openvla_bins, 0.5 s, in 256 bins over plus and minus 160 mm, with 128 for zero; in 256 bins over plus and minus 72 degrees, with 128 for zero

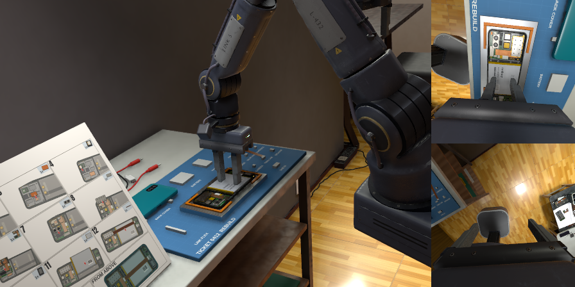R 404 -285 1314, 10 92 39, 82 -30 49, 110. L 30 76 1126, 10 92 38, -84 -13 52, 31. Base. Camera 557, -10 -91 -39

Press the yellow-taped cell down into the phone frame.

128 128 128 128 128 128 255 127 121 125 128 130 129 71 128 128 128
